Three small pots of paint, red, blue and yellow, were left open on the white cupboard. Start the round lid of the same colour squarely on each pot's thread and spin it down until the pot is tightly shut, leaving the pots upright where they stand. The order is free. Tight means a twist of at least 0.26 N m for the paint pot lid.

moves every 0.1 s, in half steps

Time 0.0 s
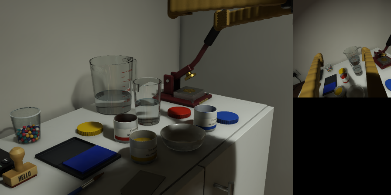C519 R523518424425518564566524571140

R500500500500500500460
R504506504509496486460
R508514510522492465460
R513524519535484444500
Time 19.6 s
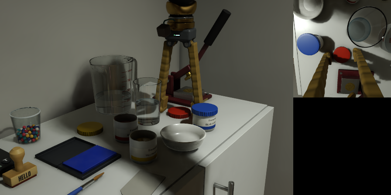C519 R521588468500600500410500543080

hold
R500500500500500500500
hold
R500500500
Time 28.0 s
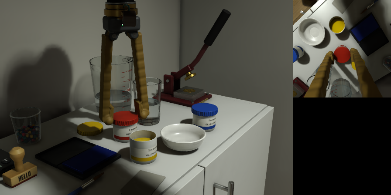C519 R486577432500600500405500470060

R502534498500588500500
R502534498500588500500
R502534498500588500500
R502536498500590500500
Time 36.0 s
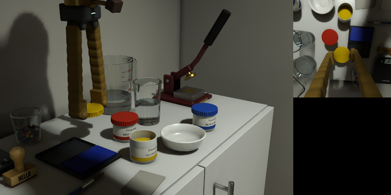C519 R466571431500600500457500410060

R525480443498412500500
R531486443498412500500
R537490446500412500500
R542492450502412500500
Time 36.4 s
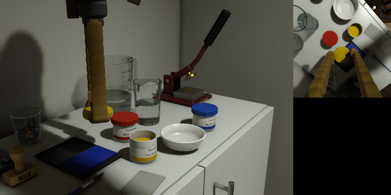C519 R474568417499600501532501405060

R546494456502414500500
R542498466502428500500
R531498477502448500500
R517500489502472498500
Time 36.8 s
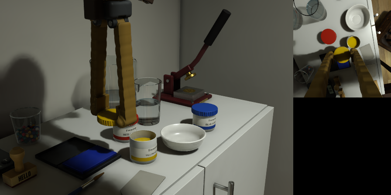C519 R482567411498600502572503431060

hold
hold
hold
R514500495502478502500
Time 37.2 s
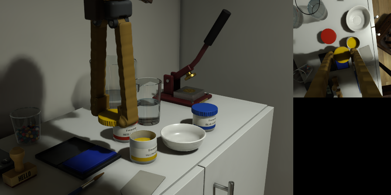C519 R482567410499600503573503432060

R529500489506454504500
R541500486512438505500
R547500484514428503500
R549500484516424501500
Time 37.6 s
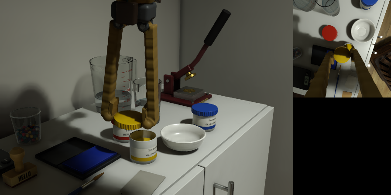C519 R490568408493599508595509471060

R547504484518422499500
R539510488516430499500
R522516493514446499500
R510522498508464496500
